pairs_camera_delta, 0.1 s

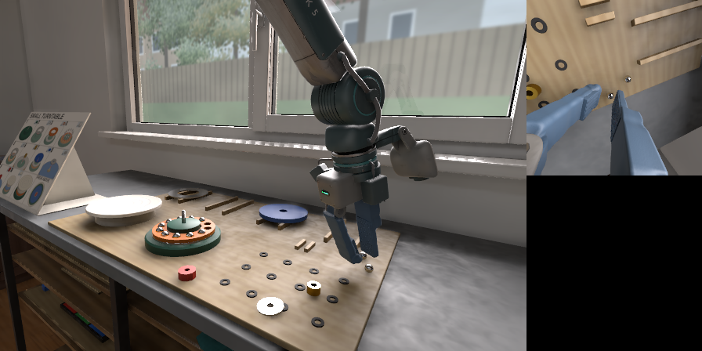R 173 122 457, 23 93 30, 89 -32 33, 22. Camera 251, 3 -98 -19

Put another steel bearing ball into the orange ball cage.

position x=+9 y=+7 z=-2 rotation rx=-0.4 ry=+0.9 rz=-0.6
